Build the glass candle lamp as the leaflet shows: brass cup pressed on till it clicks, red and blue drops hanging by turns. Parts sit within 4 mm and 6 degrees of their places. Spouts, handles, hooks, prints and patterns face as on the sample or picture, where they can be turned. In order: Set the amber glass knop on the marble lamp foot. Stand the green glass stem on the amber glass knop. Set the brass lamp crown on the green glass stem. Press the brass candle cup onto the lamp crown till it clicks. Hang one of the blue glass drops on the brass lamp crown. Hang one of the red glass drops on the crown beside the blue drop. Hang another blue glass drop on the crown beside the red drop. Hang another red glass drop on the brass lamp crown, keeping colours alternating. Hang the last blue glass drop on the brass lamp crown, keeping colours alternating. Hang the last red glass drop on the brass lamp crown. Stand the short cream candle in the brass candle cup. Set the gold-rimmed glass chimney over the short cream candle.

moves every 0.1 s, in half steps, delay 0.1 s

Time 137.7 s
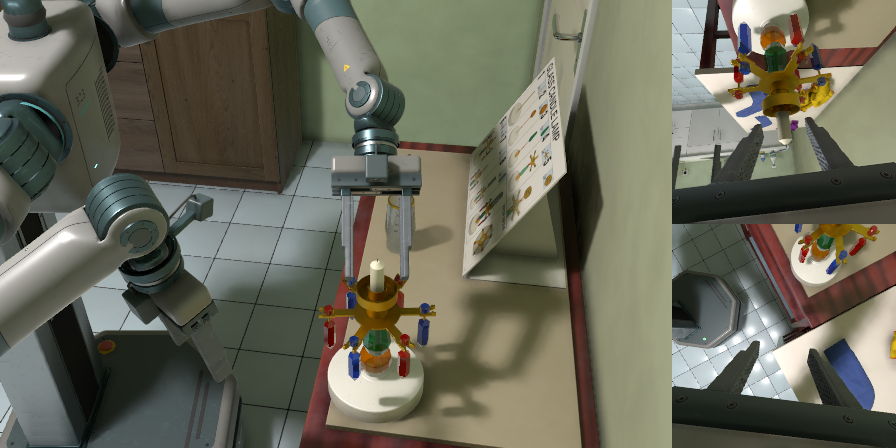C539 R455688415515598515569501428075e373657377 L512683449498557418600500498075e479623582

L511490633e511482616
L516508645e511498627
L520524652e511516633
L522534654e508528630
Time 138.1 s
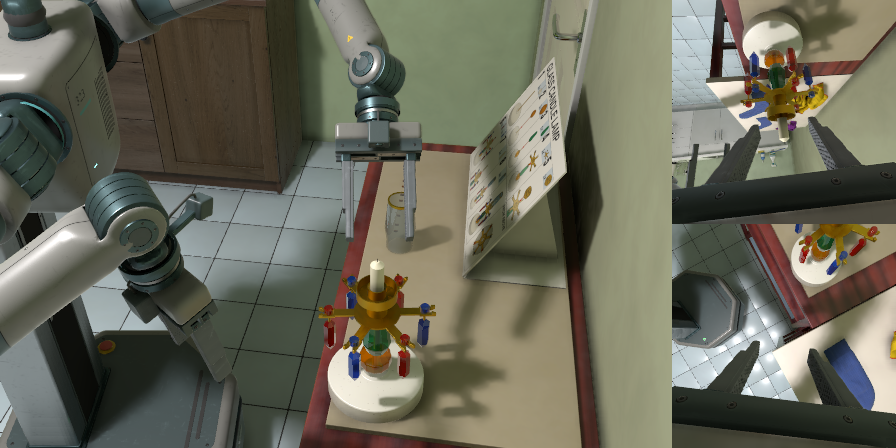C539 R455688416515598515569501428075e373658377 L515682470499557418600500499075e480621603

L522538654e504534629
L522540654e498540626
L523540652e493544623
L523540652e485544619
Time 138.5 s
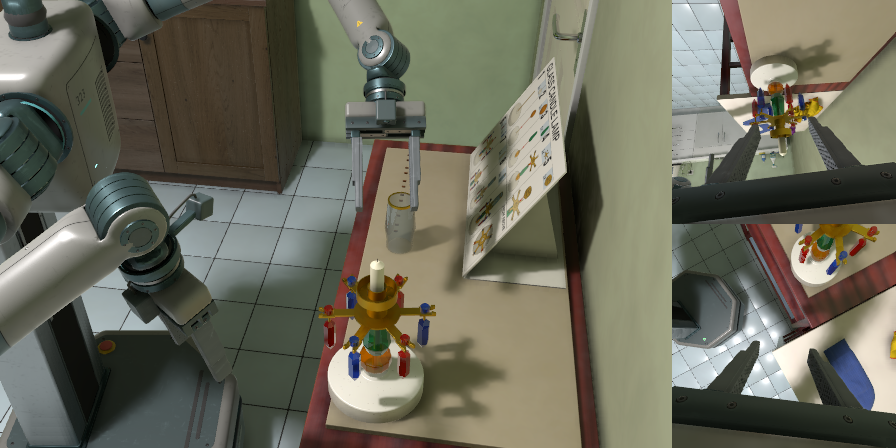C539 R455688416515598515569501428075e373658377 L519688495499557418600500498075e480626625

L523540652e481546615
L523540652e477550611
L523542652e472548604
L523544647
